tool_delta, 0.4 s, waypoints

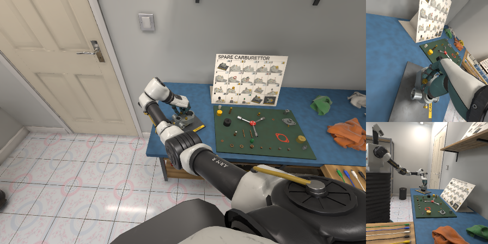R -8 588 571, 5 100 1, 94 -5 33, 16, tips 15 31 124, 24 62 125, 6 63 125, -10 41 65, -22 39 58. Base. Head -26 49. Camera 694, 0 76 65, 100 -1 0

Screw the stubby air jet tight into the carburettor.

R499502500500504417500t499500500i500499500m500500500r500499501l501500501 B500500500 E501500
